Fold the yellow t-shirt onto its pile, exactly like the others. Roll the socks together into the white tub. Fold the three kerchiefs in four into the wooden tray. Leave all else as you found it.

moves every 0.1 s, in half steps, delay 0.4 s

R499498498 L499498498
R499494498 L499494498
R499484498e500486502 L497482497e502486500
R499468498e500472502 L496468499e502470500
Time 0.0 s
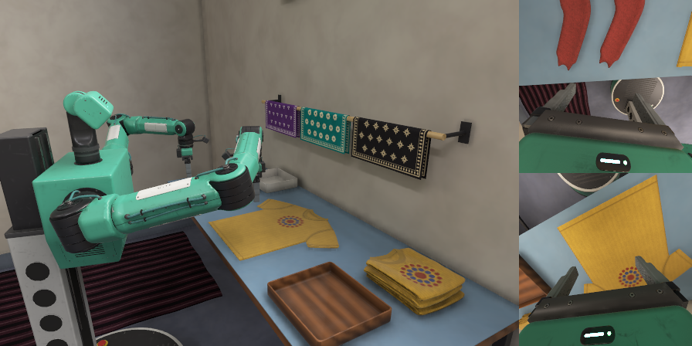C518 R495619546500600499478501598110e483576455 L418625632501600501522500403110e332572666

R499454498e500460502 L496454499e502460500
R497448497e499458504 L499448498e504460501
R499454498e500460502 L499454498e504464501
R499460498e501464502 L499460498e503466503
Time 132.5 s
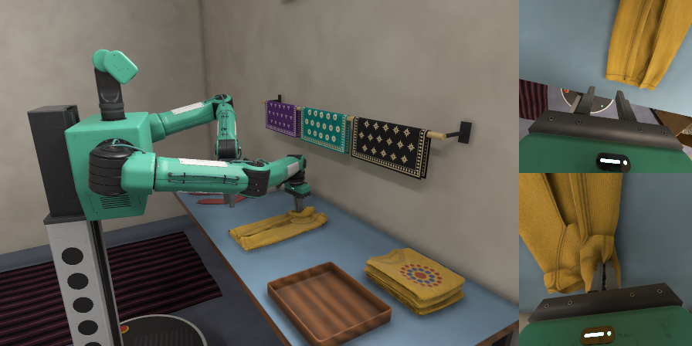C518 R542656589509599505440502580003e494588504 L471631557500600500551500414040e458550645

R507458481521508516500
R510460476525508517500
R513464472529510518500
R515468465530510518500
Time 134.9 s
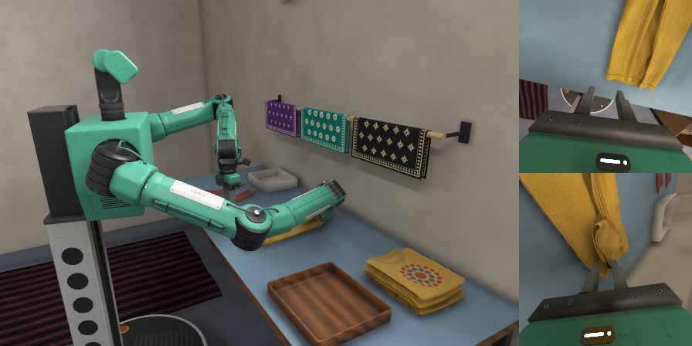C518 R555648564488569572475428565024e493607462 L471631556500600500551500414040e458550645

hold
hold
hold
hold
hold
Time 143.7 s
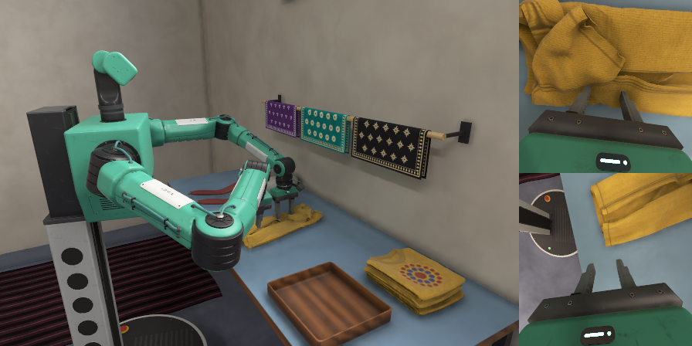C518 R493636514489597522589500545041e478589412 L526658586501600500414501449055e459574646

R491504510 L494460509
R491504510 L493456502500500500495
R492504508 L483460494496500499496e493480511
R492506508 L469464484493502496496e487476519
R491506510 L449464473491502496500
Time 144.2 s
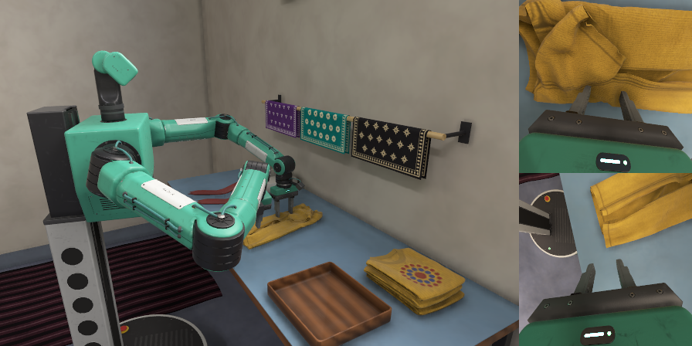C518 R492637515489597522589500545041e479589413 L525657587500600500414500449055e458572647

R491506510 L431466462493502496495
R494502509 L421466455493502496500
R492504508 L416472450491502496496
R492506508 L418480450491502496500e488494515
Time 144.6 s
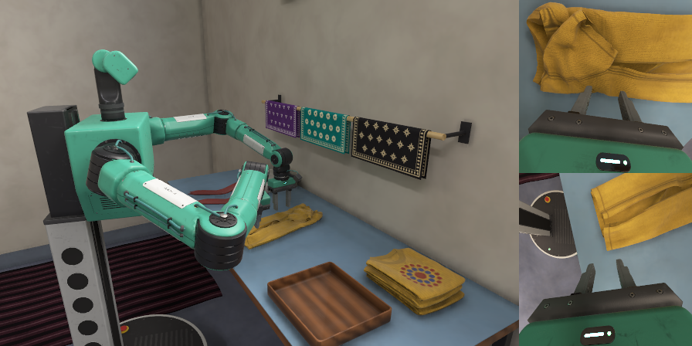C518 R491638517489597522589500546041e479590414 L522648586502600498414500449049e456567651

R492506508 L423486453491502496500e491490510
R494504509 L435492456492502498500
R494506509 L440498460494502499500
R494504509 L446500459494504499500
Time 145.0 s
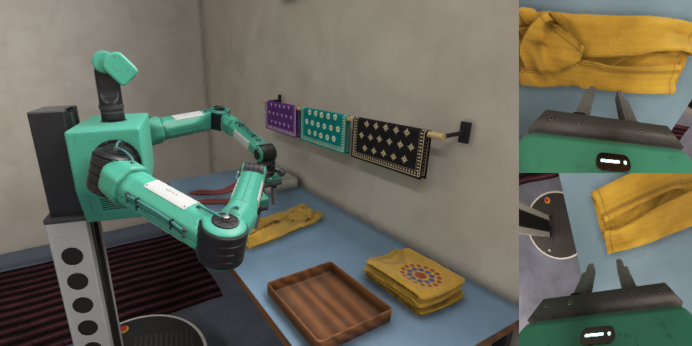C518 R490639518489597522589500545041e480591415 L507642577505600492413501450040e452564656

R492504508 L448502462494504499500
R492504508 L450502460494502499500
R492506508 L450504460494502499500
R492506508 L452506461494502499500
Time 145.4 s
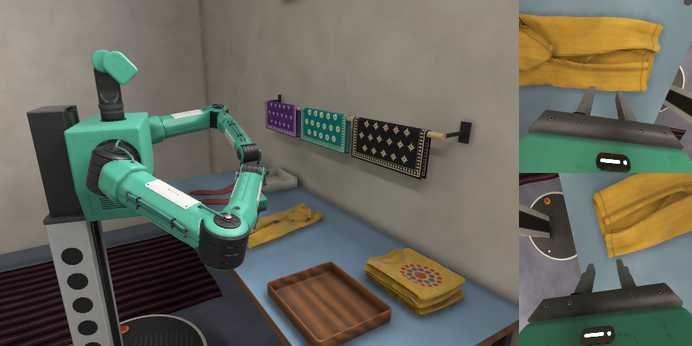C518 R489641520489597522589500546041e481592417 L493640568508599487413500452040e451563658

R492506508 L456508462495502497500e512508485
R494504509 L459512460495502497500e515508481
R494504509 L462512463
L477508478496500499500
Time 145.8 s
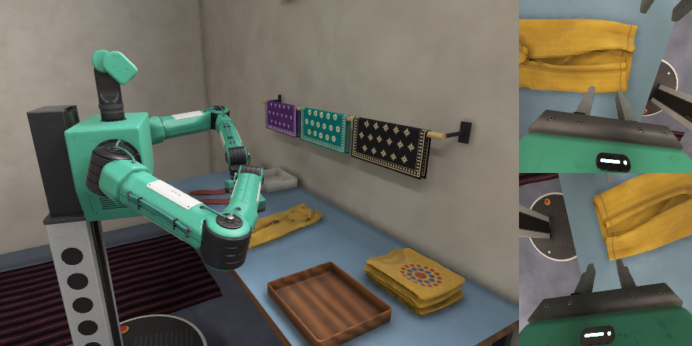C518 R487642522489597522589500546041e482593418 L484641561509598483412500453040e452565656

L490502491498500500500
R498498501
hold
R498502501 L500502502
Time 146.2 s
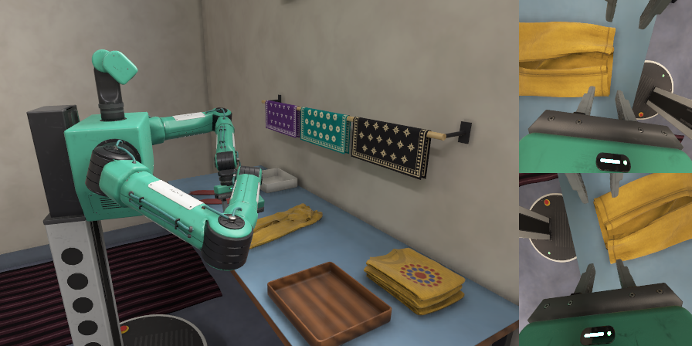C518 R486643524489597522589500545041e482594420 L474643551511597479411500454040e455566652

R504522509499496498500 L499520504502496500500
R509542515497492497497 L496540507502494500500
R512550518496490499500 L496548507502492500500
R511546515498492500500 L498542508504490501500
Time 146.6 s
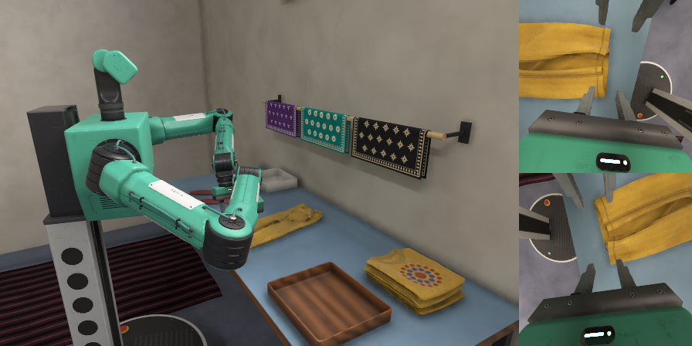C518 R486644524489597522589500545041e482594420 L473644550511597478411500454040e456567652

R506538510499492498500 L497534505504490501500
R503530505499492498500 L495528503502490500500
R501524504499494498500 L496522501502494500500
R498518501 L498518501
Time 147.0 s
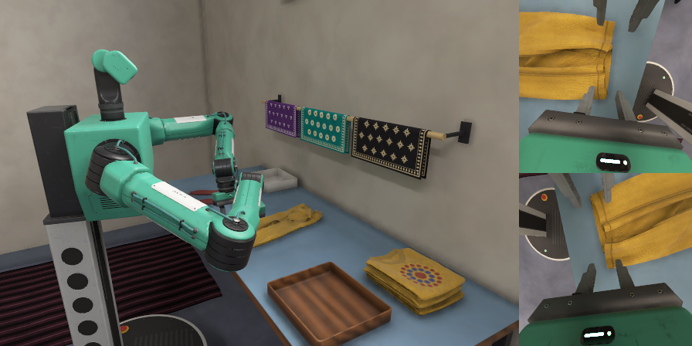C518 R488651526489597520587500550038e484597424 L473651551511597480413500451040e456572651

R498512500 L498514500
R500508500 L498510500e502500499
hold
hold
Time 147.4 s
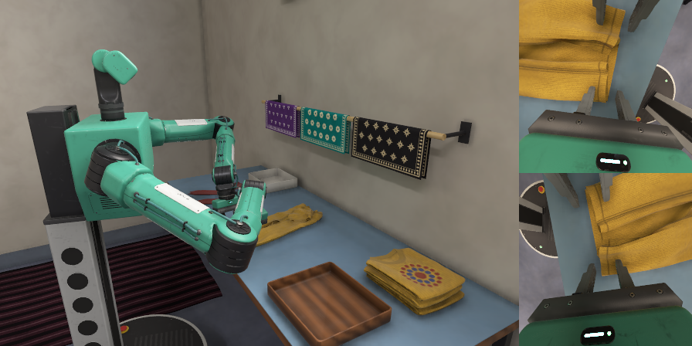C518 R489658528489598518584500554038e484600426 L473657552512598483416500445040e457576650

hold
R498500500
hold
hold
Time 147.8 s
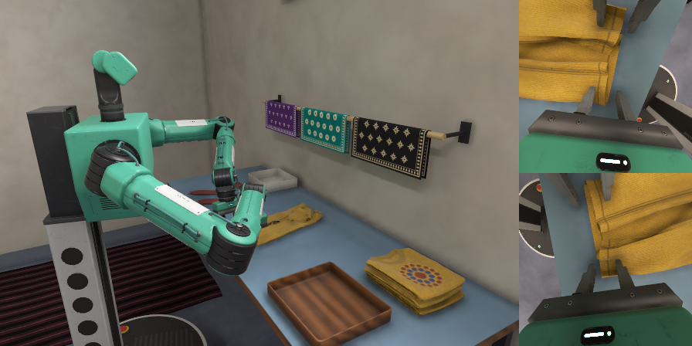C518 R489661528489598518584500554038e484602426 L473659552512598483416501445040e457576649

hold
R498500500
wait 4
R502498500500500500494 L501506502498500501492
R505498503500500500487 L503506503498500501485
R505500505 L505506505
R505500505500500500491 L503506505500500502491
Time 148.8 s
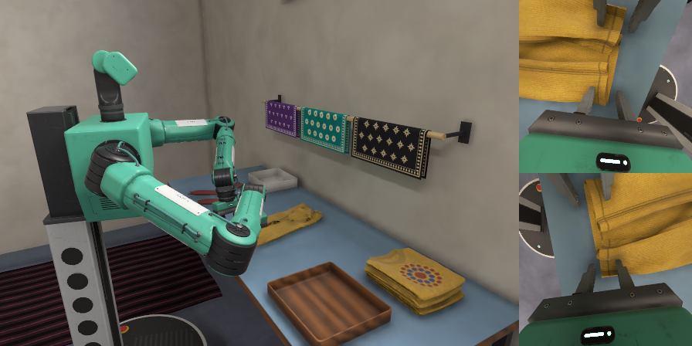C518 R489661528489598518584499554038e484602426 L473659552512598483416501445040e457576649

R505498503 L505506505
R505498503500500500495 L503506505500500502495
R505500505 L505506505
R505500505500500500496 L505506505500500500496
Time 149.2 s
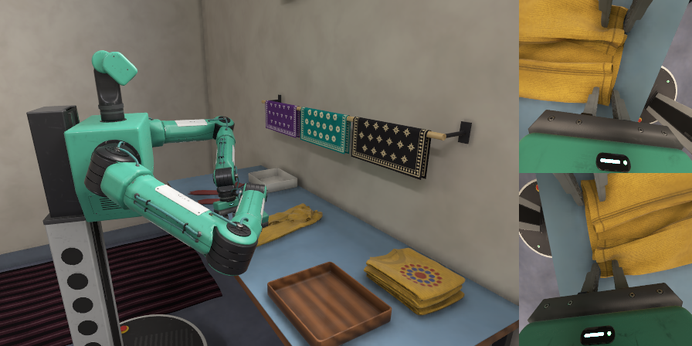C518 R490661528489598518584500554025e484602427 L474659552512598483416501445024e457576650

R505498505 L507506506
R505498505500500500495 L505506505
R503500505 L503506505500500500495
R501500502 L503506505
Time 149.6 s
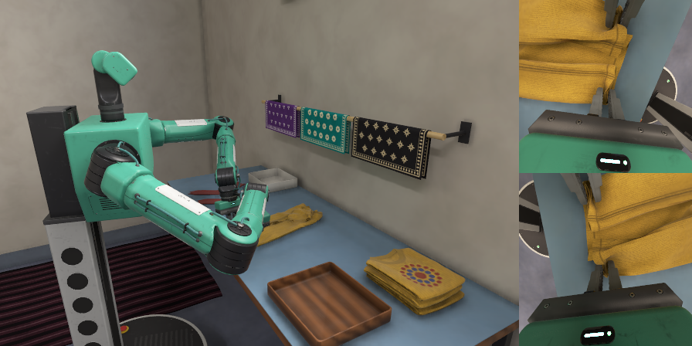C518 R491661529489598518584500554005e484602428 L475659553512598483416500445006e456576650

hold
hold
hold
R500486502e505486503 L501494504
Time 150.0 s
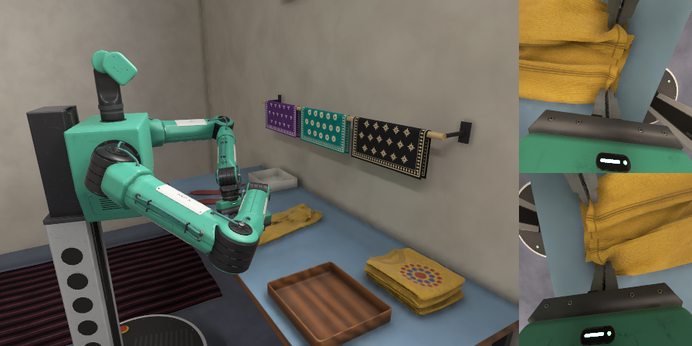C518 R493661530489598518584500554003e485602429 L476659554512598483416500446003e456576651

R501472502e507480504 L502480507
R505464503 L504470507
R505464503 L504464507
R509462504 L506462508
R511462507 L510460511
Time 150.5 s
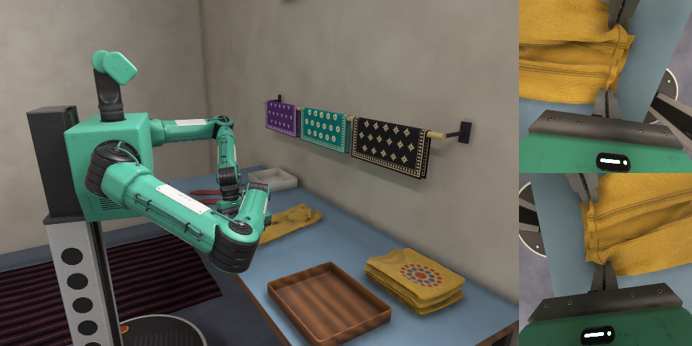C518 R493661530489598518584500554003e485601429 L476659554512598483416500446003e456575651

R516460510 L513458516
R519456513498498500500 L518456517
R526452519 L526454521500498500500
R531450523 L531452524
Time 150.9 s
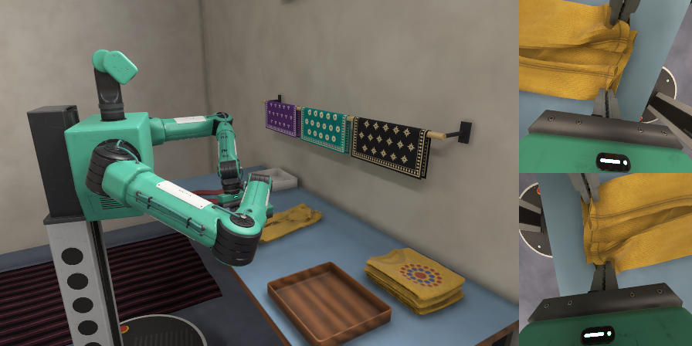C518 R494653530489598518584500554003e487597429 L478653556512598483416500446003e455571653

R539450526 L536450530
R542452529500498500500 L539452533500498500500e483470518
R543456532 L541456533
R545458534500498498500 L543460534
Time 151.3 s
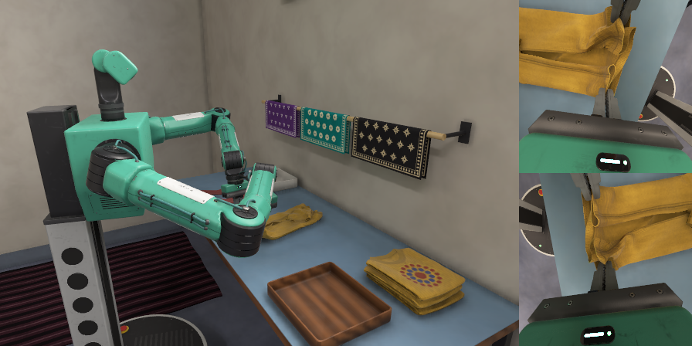C518 R499644533489598517583500555003e490593433 L482643559511598483416500445003e452566656

R548462537 L546464537500498498500
R552466538501500496500 L550466540501498496500
R556470541503498497500 L553468543
R557470544503498497500 L557472544503498497500e495490505
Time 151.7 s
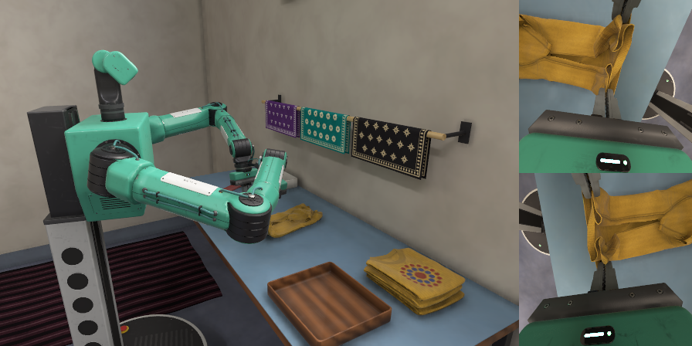C518 R507635538488598517583500556003e494589440 L489634565511598483417500444003e449560660

R559478544503498497500 L557478544503498497500e498490501
R559484542 L557484544503498495500
R556496541503500495500 L554496541503498495500
R552504538504498493500 L552506540503498495500
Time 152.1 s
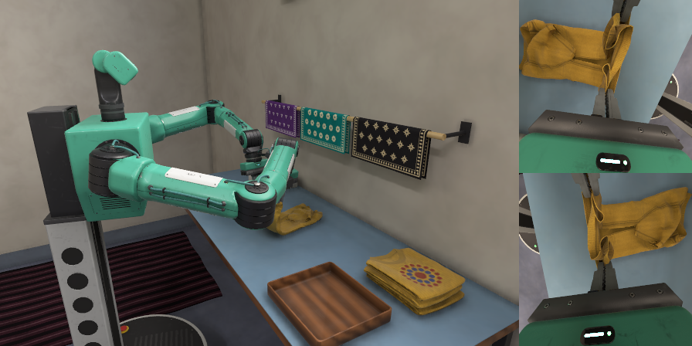C518 R519627547489598518582499557003e497585450 L501626574513598483417501444003e446558663

R551514536504498493500 L548516537503498495500
R551520536504498493500 L547520535503498495500
R548528537 L545526534506498493500e511512490
R547530535503500495500 L545530534506498493500e514512487
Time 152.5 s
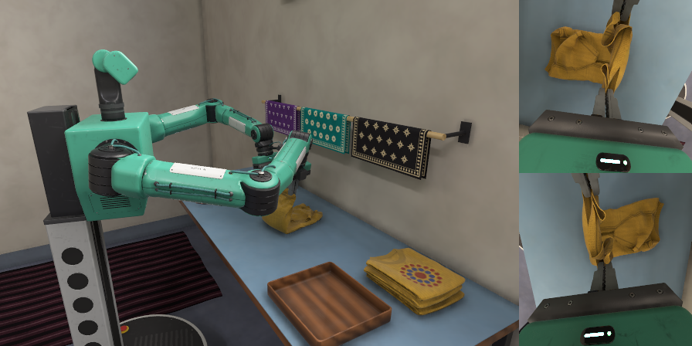C518 R531624556490598519582497557003e500582462 L512623582515598485418504443003e445557663

R543532532504498493500 L543532532503498495500
R542532531504498493500 L540532529503498495500
R540534531504500493500 L538534528504498493500
R540538529504500493500 L538538530506498493500
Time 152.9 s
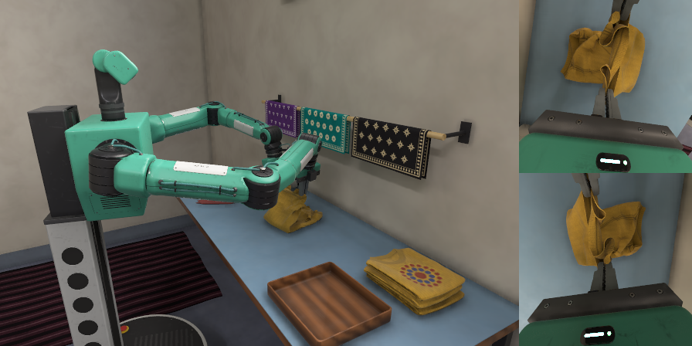C518 R543628565494597522581492559003e500583472 L524627591519598488419508442003e447560662

R539542526504500493500 L538542530506500493500
R535544525505500495500 L535544525503500495500
R528542522505498495500 L528542522503500495500e512522486
R521536516504498493500 L520536518504498493500
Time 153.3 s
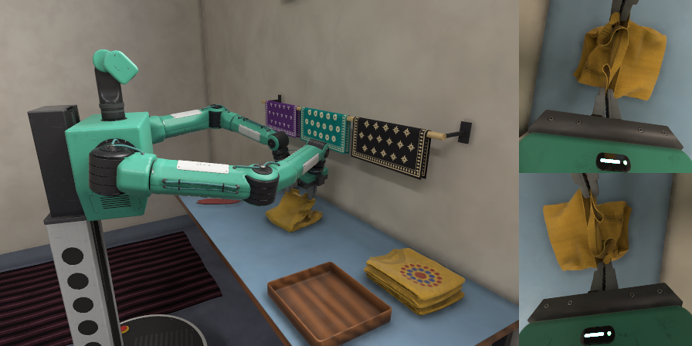C518 R552636572497597524580487559003e499585483 L533635598522597491420512441003e448564661

R514526510 L514526510
R507520504503500497500 L505522503503500497500
R503516503503500497500 L503516503
R500514500 L501512502502500499500
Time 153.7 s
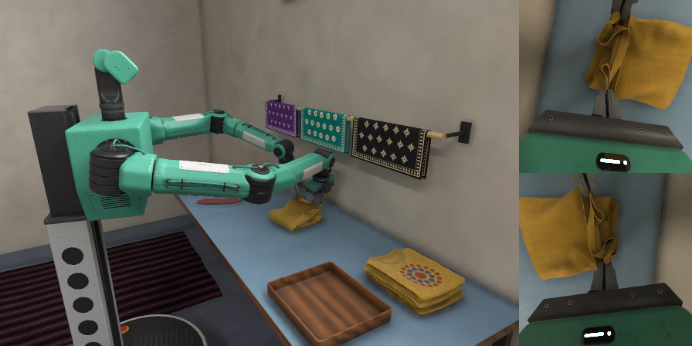C518 R560645577500596527579483559003e497588493 L540644604525596493421517441003e451569658

L500504500
hold
hold
hold
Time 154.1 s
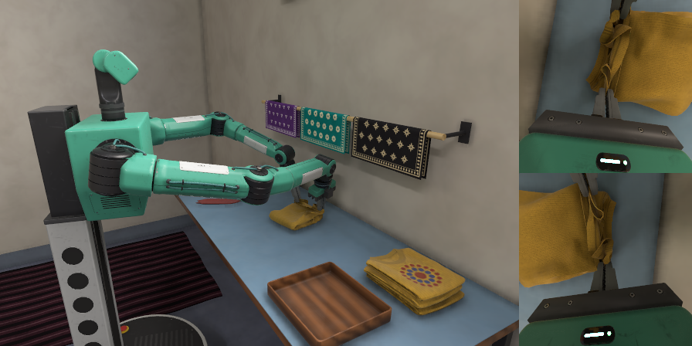C518 R563651579503596529578480559003e496590497 L543650605528596495422520441003e451571657

hold
L499498498
R497496495 L499496496
hold
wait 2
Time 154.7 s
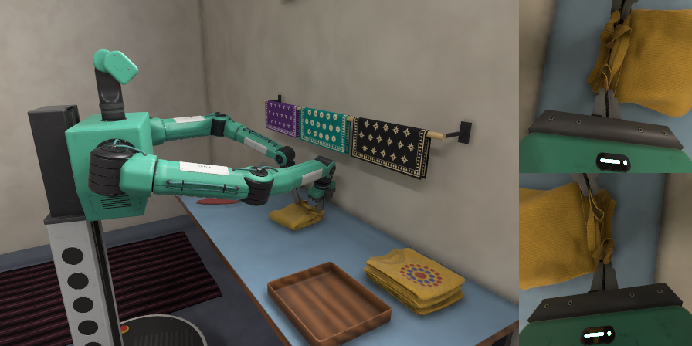C518 R563652580504596529578479559003e496591497 L543651606528596495422520441003e451572657

R500498500500500500510 L502498500500500498510
R503496503500500500516 L505498503500500498515
R507494504 L507496504
R508490502 L507490504
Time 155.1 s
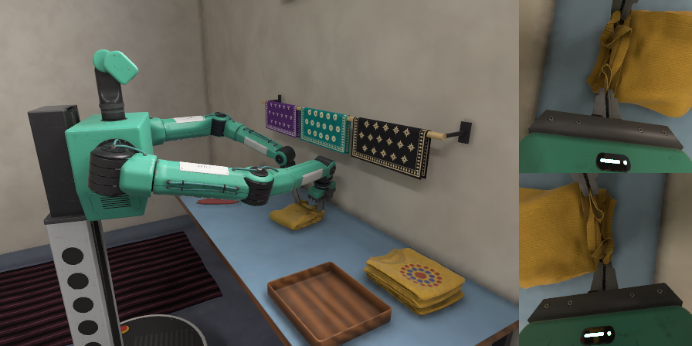C518 R563651579504596529578479559003e496591496 L543650605528596495422520441003e452572657

R510482502 L509480504
R509470504 L511470505
R507460504 L510462502
R499456498500500498507 L502456499500500500507
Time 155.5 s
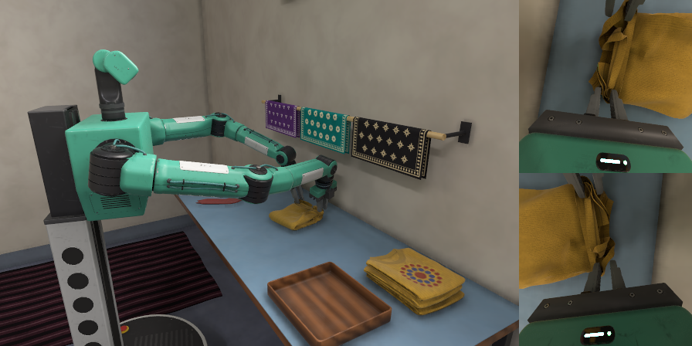C518 R564651580503596529578479559019e495590499 L544650606529596495422521441018e452572657

R478456482 L479456484
R457460466500500500505 L454462470500500500506e491470510
R445468457 L444470461
R441478458500500502504 L442478460500500502505
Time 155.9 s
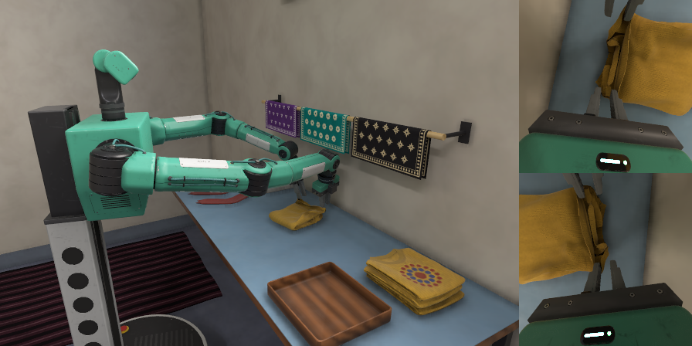C518 R567645581503596529578479559020e495586503 L547644607529596495422521441018e452570656

R440490460497502505500 L442490462496500507500
R440496462495502511506 L444496461493502511505
R438502459493502513500 L444500459491502512500
R438502459491502512504 L444500459491502512505e500502500
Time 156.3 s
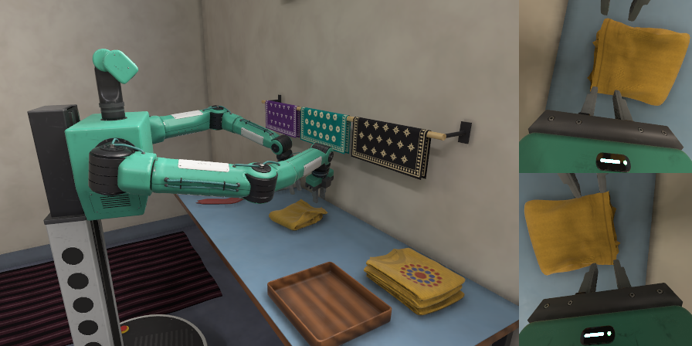C518 R560638576504596529578479559031e499585488 L540637602529595496422521441030e450564659

R438504459491502512500 L443502458493502513500
R436506461492502515506 L443504458493504511505
R436508461492502515500 L443508456491504512500
R439510464491502512500 L446510459491502512500
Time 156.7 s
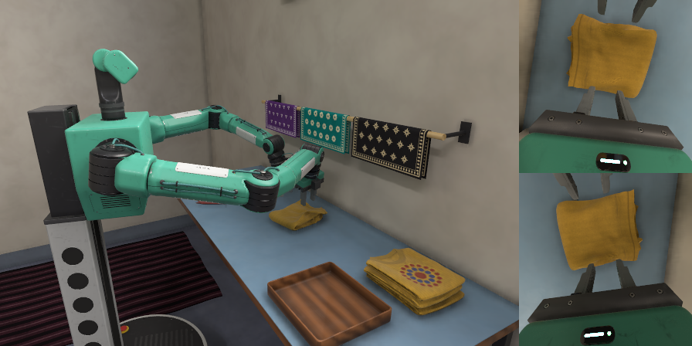C518 R546637567499597525580486558045e500586474 L527637593522597491420513441045e448564662

R461506476 L464506472
R484502490
hold
hold
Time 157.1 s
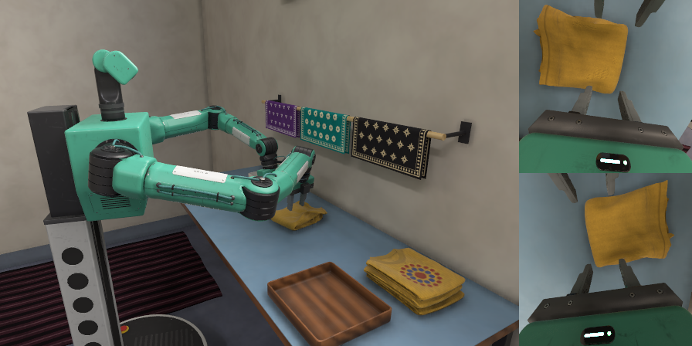C518 R533639559490598519582497558051e499588465 L515638585514598484418503442050e447564662

hold
hold
hold
R500498502
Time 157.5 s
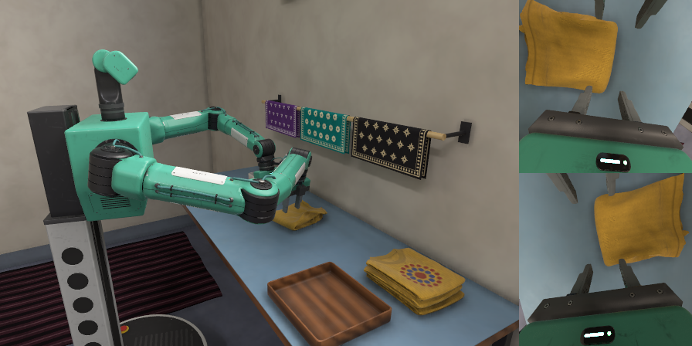C518 R530640557489598517582499557051e499589462 L512639582512598483418500442050e447566662

hold
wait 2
L479488517501494502500e486490515
L460478535503488503497e469482531
L449472545503486503500e462478536
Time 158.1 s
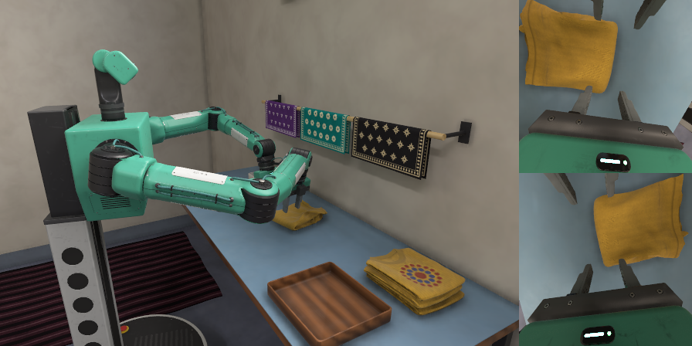C518 R530640557488598517582500557051e499589463 L512639582512598483418500442050e447566662

R493498502500500500497 L447474544503486503500
R483500518500500500497 L448474542503486505500
R470504538 L447474538503486505500
R465510547500498500500 L445476536503486503500
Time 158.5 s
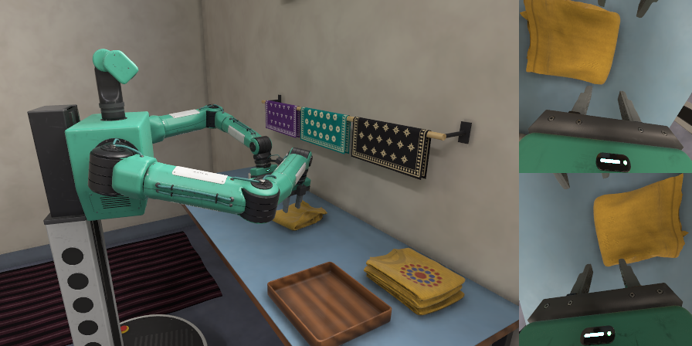C518 R530640557488598517582500557051e499588463 L507636587512598485422500438047e444563666

R466512543 L444478535505486503497
R473516534 L442478535505484505500
R477520527500498500497 L440478532504482507500e456484526
R483522518 L439480530502480507500
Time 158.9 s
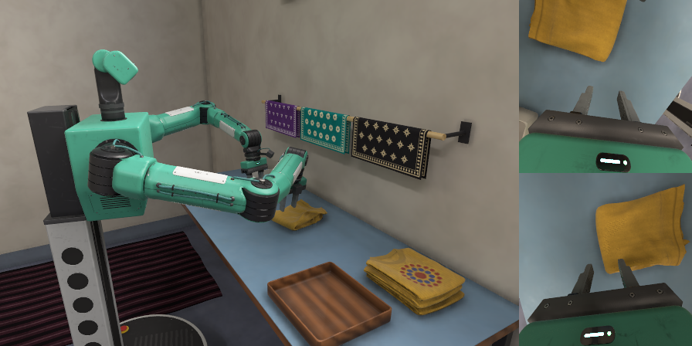C518 R526641563488598517582500558048e499589466 L496631596511599488428500430047e434560674

R489524512 L437480529502480507500
R495532503 L435480529504480507500
R496540499 L433480526504480507497
R499544498 L432482524505480505500
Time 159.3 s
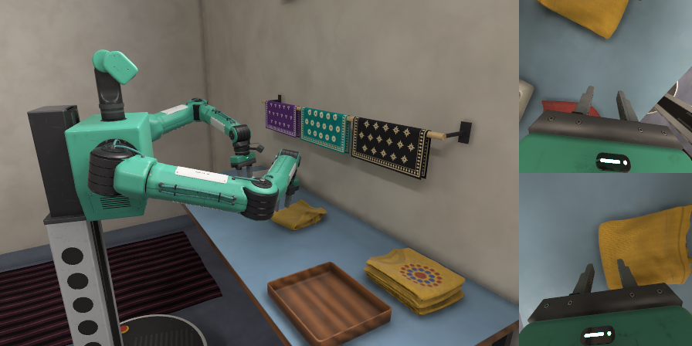C518 R521645570488598517581500559045e499591472 L484627604509599492437500422044e424557680

R500540498 L430482523503482505500
R499532498 L428484523502482507500e446496519
R499522498 L427484520502480507500
R499512498 L425484518504480507500
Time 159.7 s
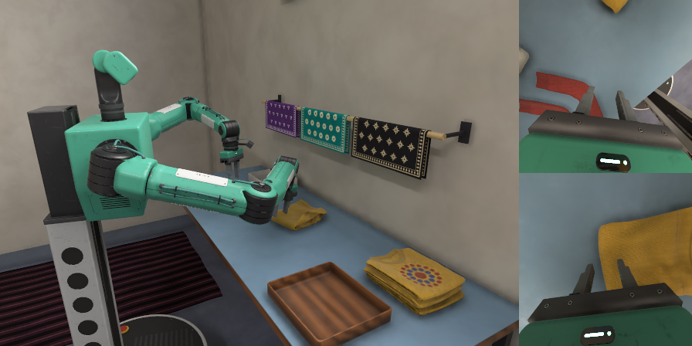C518 R520652571488598517581500559045e498595473 L471623610506600496450499413041e413556686

R499510498 L430486517504482507500
L454490511503488505500
hold
hold
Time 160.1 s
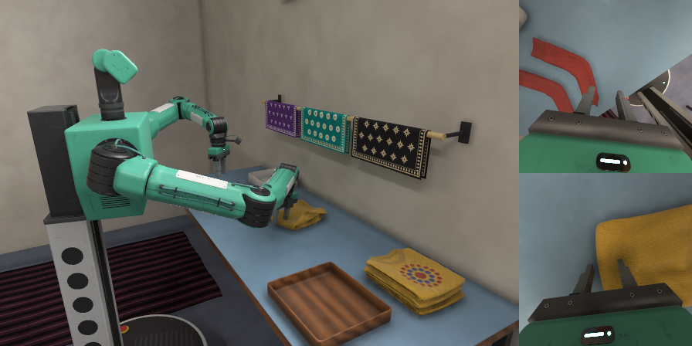C518 R520658571488598517581500559045e497598474 L458620615503600498461499408041e400555690

hold
hold
hold
hold
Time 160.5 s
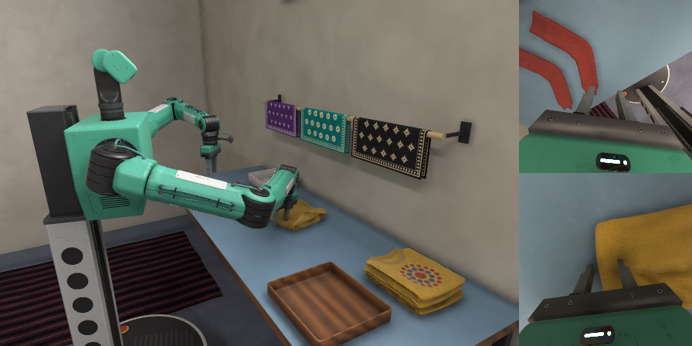C518 R520659571488598517581500559045e497599474 L448619618500600500470500405041e392557692

R500500500500500500493
R502500500500500500487
R502498500
R500498500500500500490
R502498500500500500490
R502500500500500500496
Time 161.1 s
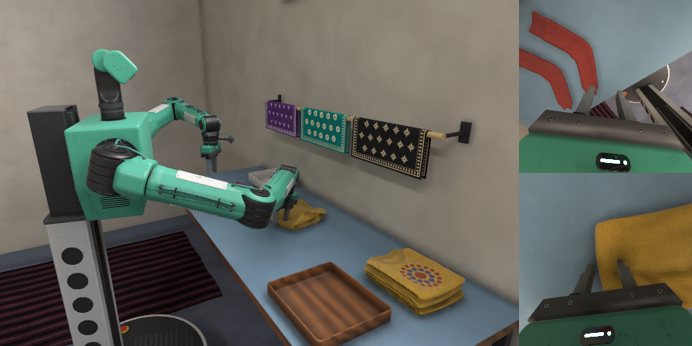C518 R520660571488598517581500559044e497599474 L448619618500600500469500405041e392557692

R502498500
R502498500502500500492
R504498501
R502500500500500500497
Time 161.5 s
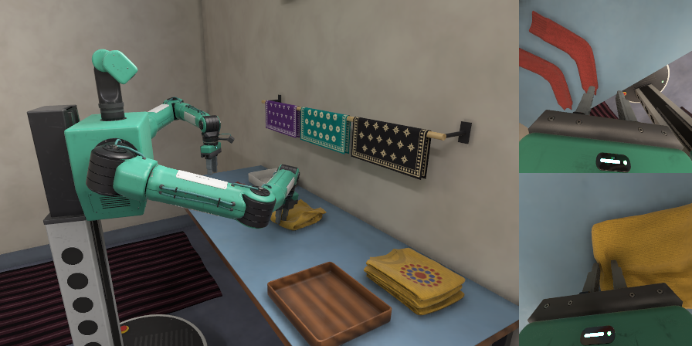C518 R521660572488598517581500559022e497599475 L448619618500600500469500405041e392557692

R502500500
R502500500
hold
hold
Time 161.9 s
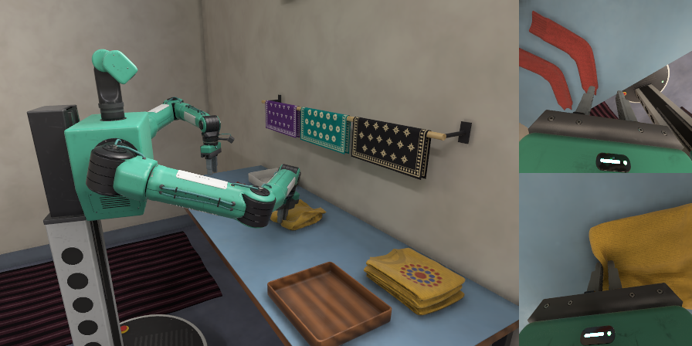C518 R521659572488598517581500559011e497599476 L448619618500600500469500405041e392557692

hold
hold
hold
hold
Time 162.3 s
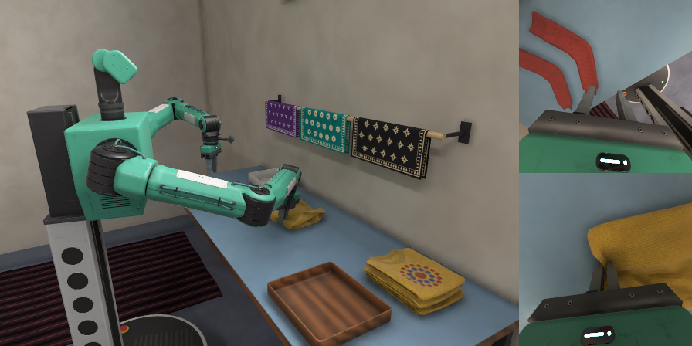C518 R522660573488598517581500559007e497598477 L448619618500600500469500405041e392557692

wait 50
R504480501
R505460503
R507448506
R505448505
R505446503
R505444503
R507440504
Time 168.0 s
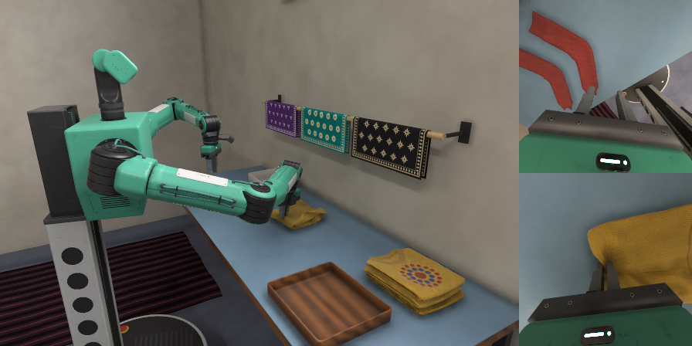C518 R523655573488598517581500559007e497597477 L448619618500600500469500405041e392557692

R507436506
R507432506
R507430504
R507430504
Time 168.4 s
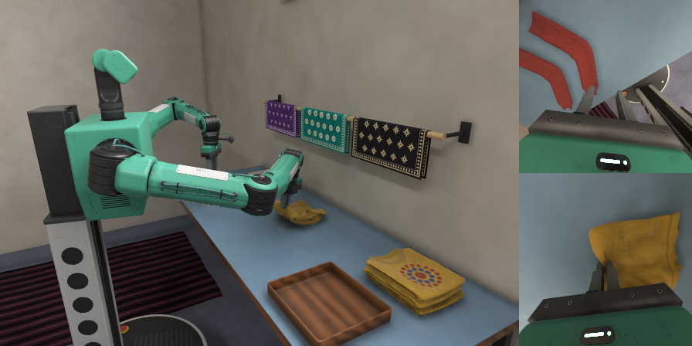C518 R525644575488598517581500559007e498591478 L448619618500600500469500405041e392557692

R505430503
R504434501
R502436500
R499438498500508500500
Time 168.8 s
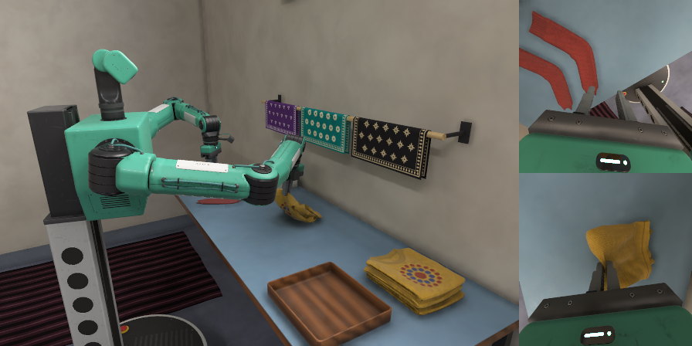C518 R527629576488598517581500559007e500584480 L448619618500600500469500405041e392557692

R495440495500518500500
R490440491500522500500
R488442489500522500500
R486446488500522500500
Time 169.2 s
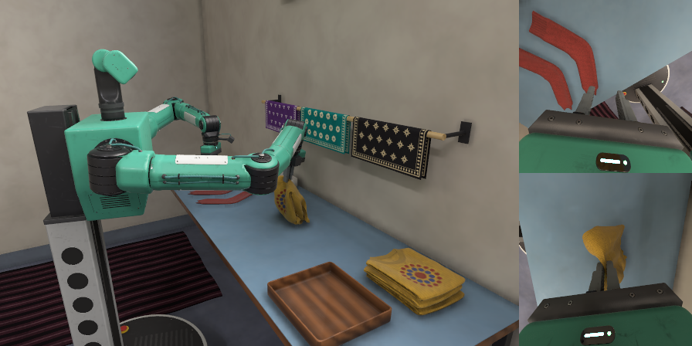C518 R528616577488598517581500558007e500577482 L448619618500600500469500405041e392557692

R487450486500524500500
R487458486500524500500
R488466489500524500500
R490476491500526502500
